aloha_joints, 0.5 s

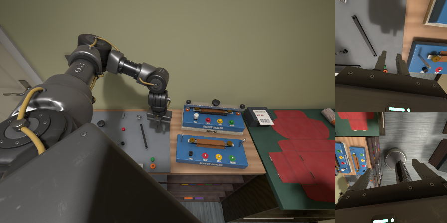R joints 153 42 -119 129 -75 45 -151, 370 -290 1365, 0 0 -100, -61 -79 0, 110. L joints 84 53 -111 114 -68 -13 -5, 422 356 975, 0 0 -100, 43 -90 0, 28. Torso joints 902. Head 40 49. Camera 110 50 1596, 51 42 -75, 64 -77 0
[1.465, 0.925, -1.930, 1.991, -1.185, -0.235, -0.095, 0.25, 2.675, 0.733, -2.075, 2.254, -1.312, 0.787, -2.644, 1.00, 0.902, 0.691, 0.851]

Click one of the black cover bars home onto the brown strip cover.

[1.363, 1.095, -1.930, 1.958, -1.090, -0.285, 0.058, 0.25, 2.675, 0.733, -2.075, 2.254, -1.312, 0.787, -2.643, 1.00, 0.902, 0.690, 0.851]
